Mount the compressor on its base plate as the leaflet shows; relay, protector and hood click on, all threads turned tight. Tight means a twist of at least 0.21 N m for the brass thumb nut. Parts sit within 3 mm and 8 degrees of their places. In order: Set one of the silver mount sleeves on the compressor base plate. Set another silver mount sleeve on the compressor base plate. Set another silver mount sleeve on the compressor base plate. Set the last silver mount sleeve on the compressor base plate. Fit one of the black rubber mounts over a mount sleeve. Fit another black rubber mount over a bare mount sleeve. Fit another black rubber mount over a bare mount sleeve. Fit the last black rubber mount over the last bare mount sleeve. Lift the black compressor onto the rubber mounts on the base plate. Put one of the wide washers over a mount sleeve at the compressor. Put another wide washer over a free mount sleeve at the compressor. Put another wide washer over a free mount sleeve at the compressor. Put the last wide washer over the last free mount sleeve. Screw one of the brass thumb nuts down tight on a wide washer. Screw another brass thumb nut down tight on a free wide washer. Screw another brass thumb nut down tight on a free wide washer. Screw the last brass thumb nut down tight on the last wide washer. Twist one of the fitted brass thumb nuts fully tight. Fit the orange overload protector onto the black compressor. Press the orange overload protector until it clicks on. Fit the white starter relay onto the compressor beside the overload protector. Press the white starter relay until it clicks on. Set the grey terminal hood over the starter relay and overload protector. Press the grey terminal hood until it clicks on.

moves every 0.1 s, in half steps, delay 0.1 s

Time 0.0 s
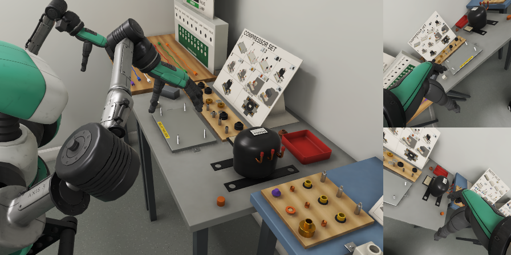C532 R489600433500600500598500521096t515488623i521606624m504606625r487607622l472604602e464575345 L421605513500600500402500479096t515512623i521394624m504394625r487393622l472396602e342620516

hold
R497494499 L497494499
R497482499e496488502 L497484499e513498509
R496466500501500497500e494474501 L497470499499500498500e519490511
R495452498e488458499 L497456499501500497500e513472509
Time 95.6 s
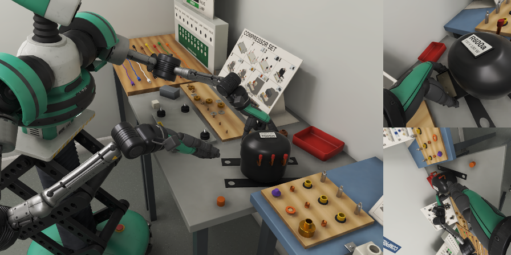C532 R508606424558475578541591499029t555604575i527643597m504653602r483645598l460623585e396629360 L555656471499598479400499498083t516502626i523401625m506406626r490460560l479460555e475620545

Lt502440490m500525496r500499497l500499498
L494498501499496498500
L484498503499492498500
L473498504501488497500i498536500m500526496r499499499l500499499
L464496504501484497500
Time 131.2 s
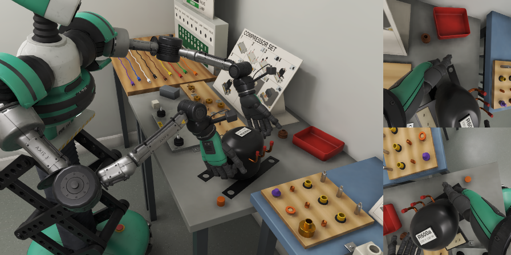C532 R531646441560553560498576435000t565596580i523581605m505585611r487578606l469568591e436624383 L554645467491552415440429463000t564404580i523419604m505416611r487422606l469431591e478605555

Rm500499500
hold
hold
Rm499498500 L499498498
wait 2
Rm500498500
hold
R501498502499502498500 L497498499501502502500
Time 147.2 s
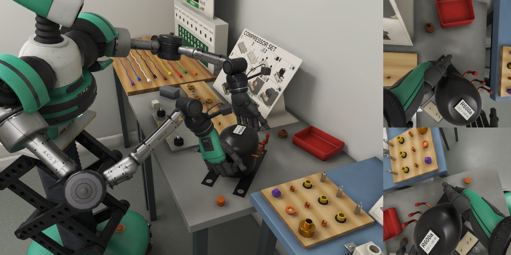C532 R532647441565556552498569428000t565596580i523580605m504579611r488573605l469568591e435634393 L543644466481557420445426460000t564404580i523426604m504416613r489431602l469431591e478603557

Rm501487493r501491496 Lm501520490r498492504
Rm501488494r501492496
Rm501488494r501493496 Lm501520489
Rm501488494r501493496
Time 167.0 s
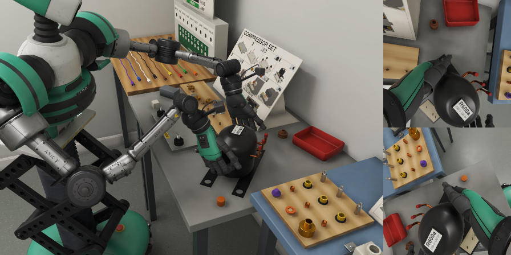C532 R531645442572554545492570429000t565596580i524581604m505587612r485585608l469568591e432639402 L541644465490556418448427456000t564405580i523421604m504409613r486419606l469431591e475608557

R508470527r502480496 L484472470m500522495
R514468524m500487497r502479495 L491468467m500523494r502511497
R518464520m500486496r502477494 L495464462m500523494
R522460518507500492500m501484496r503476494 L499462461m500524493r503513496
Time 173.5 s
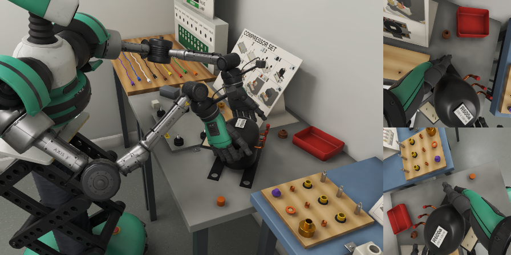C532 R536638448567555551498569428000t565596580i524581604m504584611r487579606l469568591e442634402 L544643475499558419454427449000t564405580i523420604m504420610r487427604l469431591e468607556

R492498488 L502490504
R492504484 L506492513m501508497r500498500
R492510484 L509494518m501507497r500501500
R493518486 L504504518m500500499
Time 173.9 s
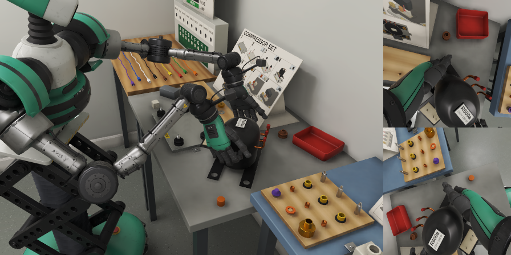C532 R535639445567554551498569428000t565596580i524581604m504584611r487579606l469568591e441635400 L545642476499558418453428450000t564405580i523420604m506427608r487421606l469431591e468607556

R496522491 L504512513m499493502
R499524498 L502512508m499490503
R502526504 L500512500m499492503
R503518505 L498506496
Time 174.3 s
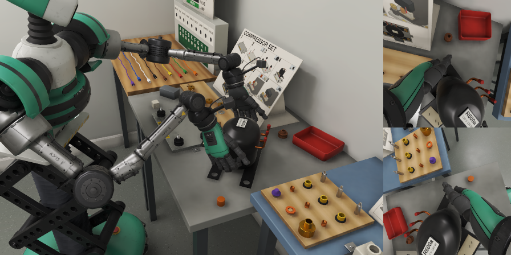C532 R535644444567555551498569428000t565596580i524581604m504584611r487578606l469568591e439637399 L546645479499558418453428449000t564404580i523420604m505419610r487422606l469431591e467608557

L498502496m500498500
Lm500499500
R498498501
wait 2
R500498500
hold
L497498499
hold
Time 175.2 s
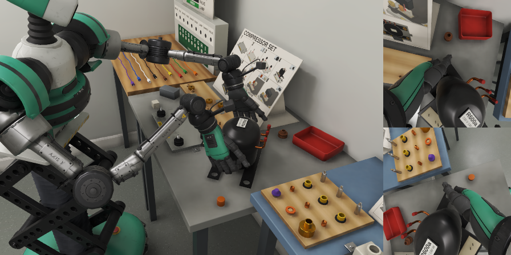C532 R535646445567554551498569428000t565596580i524581604m504584611r487578606l469568591e438638399 L546645478499558419453428449000t564405580i523420604m505416611r487422606l469431591e467608557

hold
L500498500
L499496498
R499502507507500497500 L497492490501502497500
R498504514514500493500 L496488482503502496500
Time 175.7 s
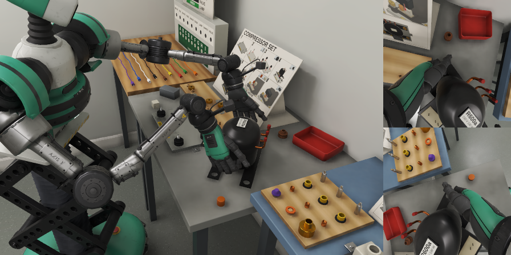C532 R535646445567554551498570428000t565596580i524581604m504584611r487578606l469568591e438638399 L546645478499558419453428449000t564404580i523420604m505416611r487422606l469431591e467608557

R500504518513500494500 L492490479
R504498518 L492494479
R504498518 L491498482
R503496516502500499500e506494504 L492498484498502501500
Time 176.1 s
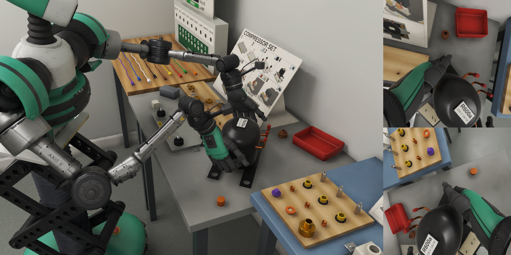C532 R536646449569548554500575433000t565596580i524581604m504584611r487578606l469568591e436640401 L545644474499559419452429448000t564404580i523420604m505415611r487422606l469431591e468608555

R502496513 L489498481
R502494513504500498500 L487496477496502502500r500501500
R501494515505500497500 L488498475m500504501
R501494515r499496501 L487498473494502501500m499506501r500504500
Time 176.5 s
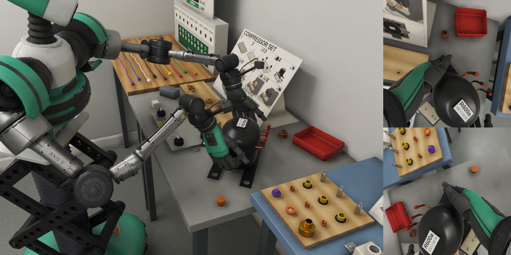C532 R536646450569548554500575433000t565596580i524581604m505586611r487581605l469568591e437639401 L544643474499560420451429448000t564404580i523419604m505412610r487419606l469431591e468608555

R501496515m500497500 L487498473m499507501
Rr499494501 Lm499508501r501506500
R502496514m500495500r499493501 L487498473493502503500i500502501m499509501
Rr500492501 Lm499510501r501507500
Lm499511501r501508500
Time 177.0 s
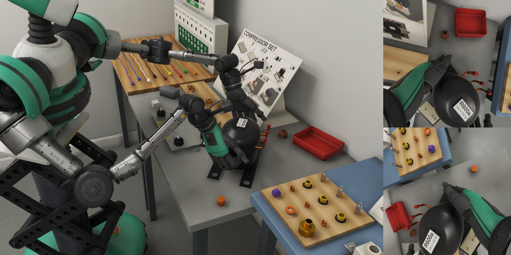C532 R536646450569548554500575433000t565596580i524581604m505587611r487582605l469568591e437639401 L544643474499559420451430448000t564404580i523419605m505411610r486418606l469431591e468608555

Rm500494501r500491501 L487498473m499512501
R502488514r500491501 L488494475495502503500i500502500m499513501r501509499
R502482517r500490501 L489488477m499513500
R502476519505500496500m500494500 L488484475496502500500i500502500m500514499r501509499
R501472521m500493499r500488499 L485480474496502500500m500515499
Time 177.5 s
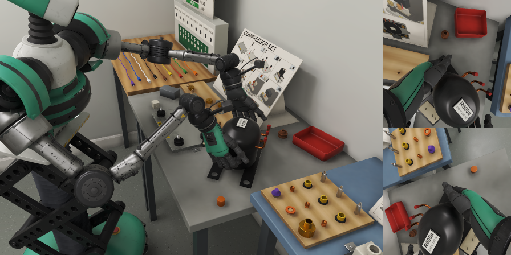C532 R536645450568549554500574433000t565596580i524581604m505586612r486582607l469568591e437639401 L544643474499560420452429448000t564405580i523420605m505411612r487420606l469431591e468608555

R500470522r501487498 L483478475m500517498r501509499
R500472522m500492498r501485497 L483476475m500518497
R503472521m499491498r502484497 L489472472i500502499m500519496r501511498
R509468518m500489497r502483496 L494468469m500520495r501512497
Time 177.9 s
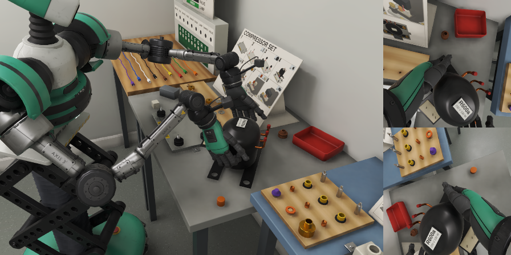C532 R535643450568550554500574432000t565596580i524581604m505588612r486584607l469568591e438638402 L544642474499560420451430448000t564405580i523420605m505410613r486418607l469431591e468607556

R512466516m500488497r502482496 L498466468m500521495r502513496
R514464515r502482496 L500462467495502498500m500522494r503515495
R516458515m501486496r502481496 L500458467r503516494
R514454515m501485495r502479495 L498454468i500499500m500524493
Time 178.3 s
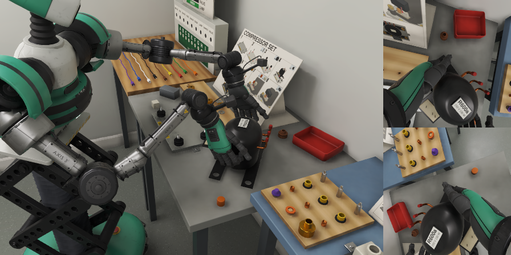C532 R538642449568550554499574433000t565596580i524581604m504590613r486585607l469568591e440637402 L546641473498560420452430448000t564405580i523421604m504410613r485417608l469431591e470606553

R510452517m501483495r502477494 L497454470m500524492r503517493
R510450520m501482494r503476493 L497454470m501525491r503518492
R510450520m501481493r503476492 L497454470m501525491r503518491
R510450517m501480493r503475491 L496456469m500525491r503518492
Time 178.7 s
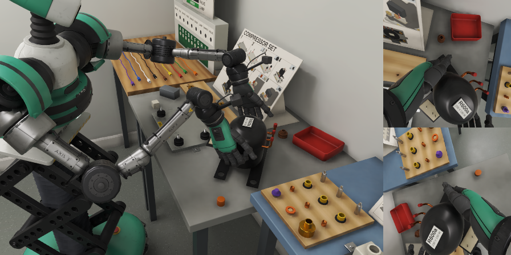C532 R541640448568550554499574433000t565596580i524581604m504590613r485585607l469568591e441635403 L549638472498560420452430448000t564405580i523420604m505412612r485418607l469431591e471605551

R510452517m500480493r502475491 L496456469m500524492r503517492
R510450517m500480493r502475491 L495456467m499523493e513482481
R510448520m500480493r502475491 L495454467r503515493
R486494502499500498500m500480493 L486496502499500498500
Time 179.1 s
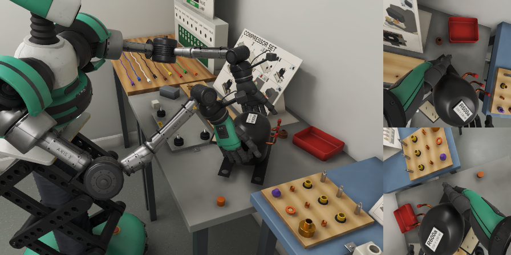C532 R543638447568550554499574433000t565596580i524581604m505587611r486582606l469568591e443633403 L552635471499560420452430448000t564404580i523420604m506415609r486422605l469431591e473603549

L479500503m500522494
L479492499500500500500m500518495
Rm500489496r502485492
Rm500490496r502485491 Lm502522489
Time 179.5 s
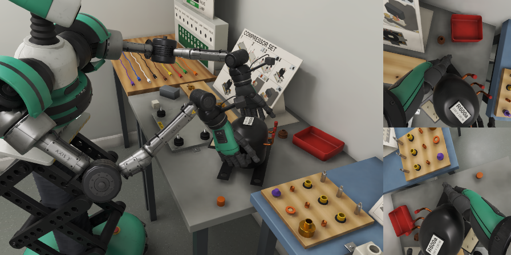C532 R542642446568551553498573432000t565596580i524581604m505578609r486574606l469568591e442635402 L551639473498561421453429447000t564405580i523420604m503415615r489434599l469431591e472605550

Rm500491497r503486491 Lm502522488r500500501
Rm500492497 Lr500498503
Rm499493498r502487492 Lm502522487r499496504
Rm499494498r502487492 Lm502522487r499494505
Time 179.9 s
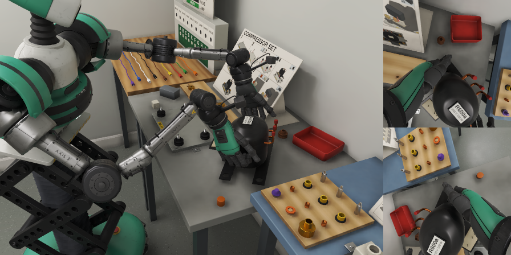C532 R542641446568551553498573432000t565596580i524581604m506579609r487575606l469568591e442635402 L551639473498561421453429447000t564405580i523420604m503414615r489434598l469431591e472604550

Rm499494499 Lm503521487r500493505
Rm499494499r502486492 Lm503521487r499491505
Lr499491506
Rm499494499r501485491 Lr498492505
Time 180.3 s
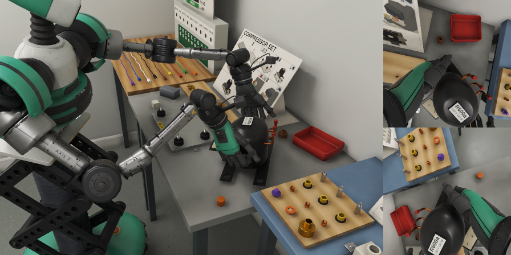C532 R542641446568550553499573432000t565596580i524581604m505581610r487578606l469568591e442635402 L551639472498561420453429447000t564404580i523420604m503414614r488426603l469431591e472604550

L492468493m503521488r499495503
R492468506m500494499 L489470487
R490468503 L489470481
R489470496 L485472474r500501500
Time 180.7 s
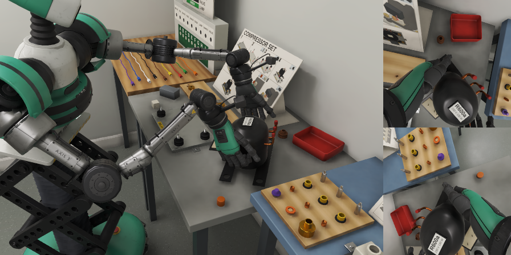C532 R542641446568550553499574432000t565596580i524581604m504583611r487579606l469568591e442635403 L551639472498561420453429447000t564405580i523420604m504412614r486418608l469431591e472604549

R489470490m501493499 L484476470m502523488r500503499
R488474488 L482482467r500504499
R488478488 L483486468r500504499
R489484492m501493498r502482490 L484490472m501523488r500505499
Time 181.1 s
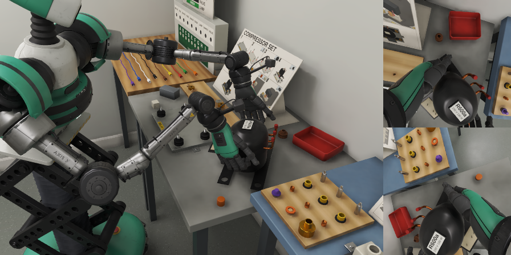C532 R541643444568550553498574432000t565596580i524581604m504584611r486580606l469568591e440637401 L550640469498561421453429447000t564405580i523420604m506412613r486418607l469431591e473605548

R492488497 L487490477m500524488
R495488503 L483512484m499515495r500501499
R496494502 L486516489m499511498
R494496496 L489516496m499507500
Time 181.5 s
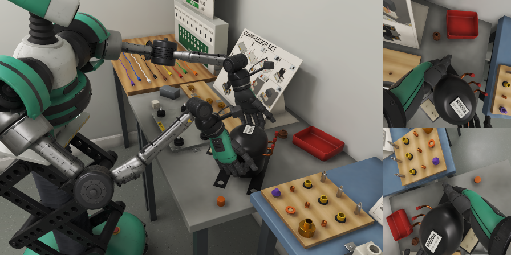C532 R540645441568550553499574432000t565596580i524581604m505582610r487578604l469568591e438638399 L550641466499561420451430447000t564405580i523420604m507427602r486423606l469431591e473606547

R490496489m500497500r501486494 L492514506m499503503
R490494483m500500501r501489495 L498510514m499500506
R490498478m500505501r500499501e493500481 L502508519m499497506
R494508483m500506501r499510506 L505508515m499490507
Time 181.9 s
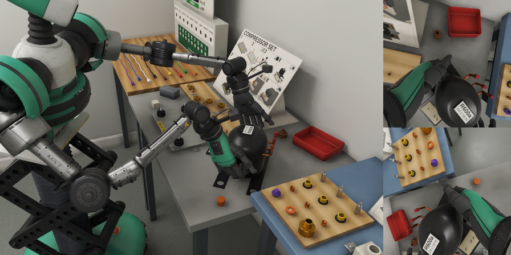C532 R539646439569549554500574433000t565596580i524581604m505578610r489563598l469568591e436639398 L549644468498560420451430448000t564405580i523420604m506433603r486422605l469431591e472607548

R497508490r498513506 L504508509m499486506
R499504498r498511505 Lm499487504
hold
hold
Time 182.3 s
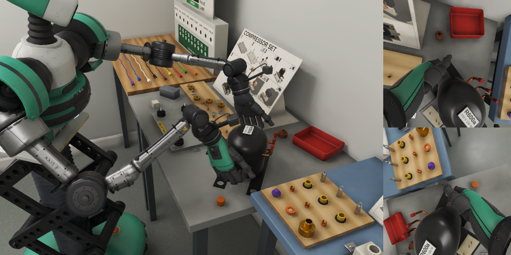C532 R538648436569549554500574433000t565596580i524581604m505583611r487575605l469568591e435640395 L550646470499560420452430448000t564405580i523420604m505420611r486422605l469431591e471608548

Rr500501500
hold
hold
Le497514493
L499496498e494536483
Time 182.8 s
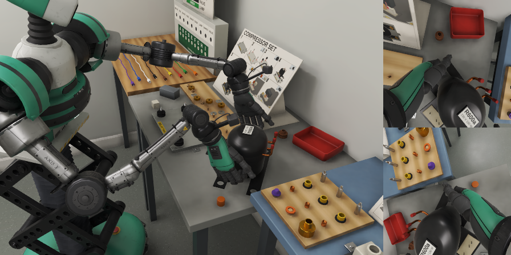C532 R538648436569549554500574433000t565596580i524581604m505583611r487578606l469568591e435640395 L550646470499560420452430448000t564405580i523420604m504417611r486422605l469431591e471608549

Le490550474
Le489554468
Le486550462
Le486548458
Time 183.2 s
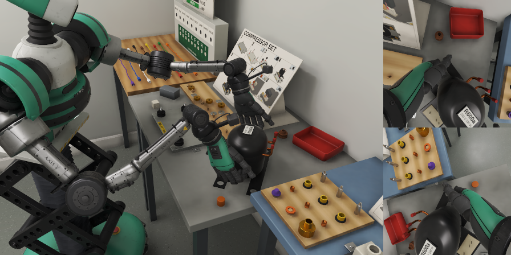C532 R538648436569549554500574433000t565596580i524581604m505583611r487578606l469568591e435640395 L550646470499560420452430448000t564405580i523420604m504417611r486422605l469431591e470617544

Le485544454
L499498498e485542450
Le485536445
Le486532443
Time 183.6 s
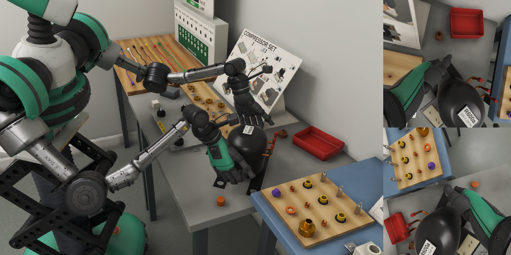C532 R538648437569549554500574433000t565596580i524581604m505583611r487578606l469568591e435639395 L550646470499560420452430448000t564405580i523420604m504417611r486422605l469431591e467626534

Le485528441
Le488518457
hold
hold
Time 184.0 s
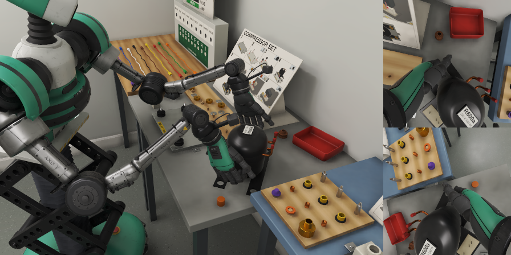C532 R538648436569549554500574433000t565596580i524581604m505583611r487578606l469568591e435640396 L550646470499560420452430448000t564405580i523420604m504417611r486422605l469431591e464632523

hold
R505498511496500502500 L499504494494502501500
R508496521492502502500 L500506487487502502500e497504504
R510496526 L498506481489502501500e499502507
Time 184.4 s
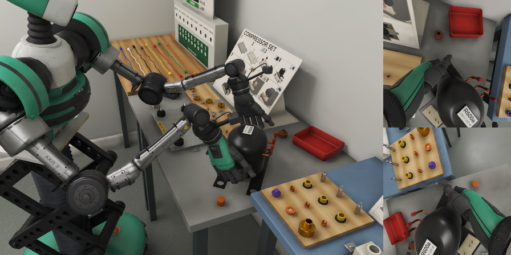C532 R539647438568551552499572431000t565596580i524581604m505583611r487578606l469568591e437638397 L550647469498557418452427451000t564405580i523420604m504417611r486422605l469431591e463632523

R509498523 L496500482e501500506
R504496518 L492498484498500501500e503498505
R502496513 L493496486e502496508
R502496514504500498500 L493496486496500502500e502496508
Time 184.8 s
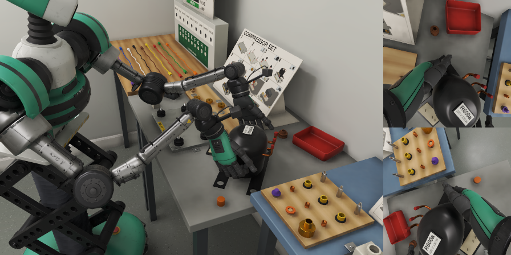C532 R540647441569552551498571430000t565596580i524581604m505583611r487580605l469568591e438638399 L549647466498555417452426453000t564405580i523420604m505415610r486422605l469431591e463632524

R502496517 L492496484e501498506
R502496519505498497500r500496501 L491498482e501498506
R503496521505498497500m499498501r500495501 L490498480496502502500m500505501e502498504
R503496521r500494501 Lm500506501r501503501
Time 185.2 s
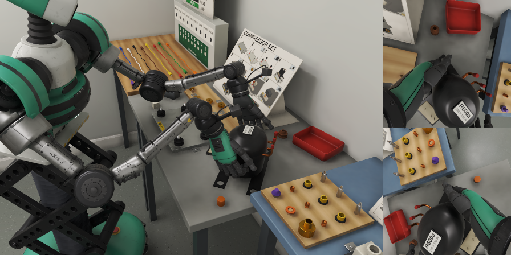C532 R540647442568552551498571430000t565596580i524581604m506586610r487582605l469568591e439637400 L549646466498555417452426452000t564405580i523420604m505412610r486419605l469431591e464631527

R503496521r500493501 Li500500501m500507501r501504501
Rm499496501r500492501 Lm500508501r501505501
Rr500491501 Lm500509501
Rm499495501r500490501 L492498479m500510501r501506501
R503490521m498494500r500489501 L492492479m500510501
R503484521r500488500 L491484477496502500500m499511501r500507500
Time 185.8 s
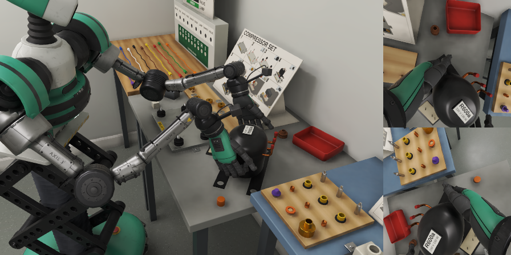C532 R540647442568552551498571429000t565596580i524581604m505586611r487583606l469568591e439637400 L549646466498556417452426452000t564404580i523420605m505412611r487419606l469431591e464631527

R504478522r500487500 L493480477m499512500
R503474525m499492499r500486499 L491476476495502498500m500513499r500508499
R503472525506500495500r501484498 L488476475m500515498r501509499
R501474526m500491499r502483497 L488476475495502498500
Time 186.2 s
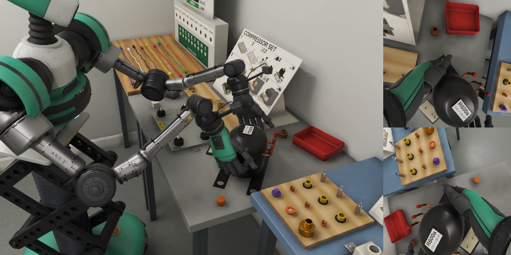C532 R540645442568553551498570429000t565596580i524581604m504588612r485585608l469568591e439637400 L549644466498556417452427452000t564405580i523420605m505410613r486418607l469431591e465630527

R504474527m500490498r502482496 L490476474m500517497r502511498
R506474526m501489498r502481495 L492474473m500518496r502512497
R507470523m501488497r502480495 L493472472m500519496r503513497
R509468523m501487497r502479494 L493470472m500520495r503515496
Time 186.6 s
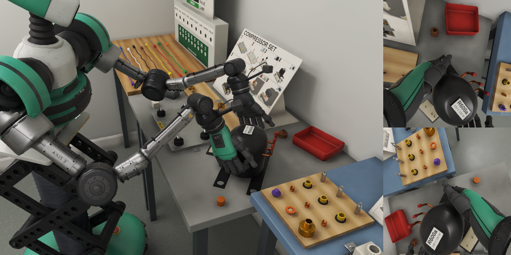C532 R540644442568554550497570429000t565596580i524581604m503589612r486584607l469568591e440636400 L549643466498557418452427451000t564405580i523420605m505410613r485416607l469431591e465630527

R509466523m501486496r502478494 L492466473m500521494r503516495
R507464523m502485496 L492464473m500522494r503517495
R504460522m502484495r502477493 L489460472m500523493r503518494
R502458523r502476492 L489458472m500524492r503519493
